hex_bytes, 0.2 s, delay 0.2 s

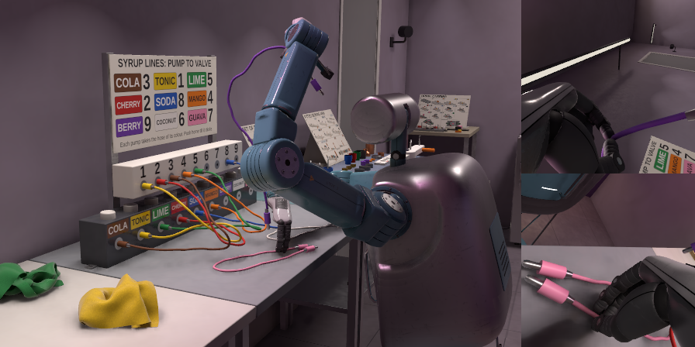R 58 504 1620, -8 100 -2, 6 -2 -100, 3, tips 15 38 125, 24 56 125, 6 56 125. L 59 -35 1460, -42 42 80, -34 75 -57, 0, tips 17 -35 106, 20 -50 108, 6 -45 63. Base. Camera 520, 0 18 98, 100 0 0

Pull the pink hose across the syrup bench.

800800800800800800FA5800800800800800800800800800800800800800800800FFF800800800800800800800800800800800800
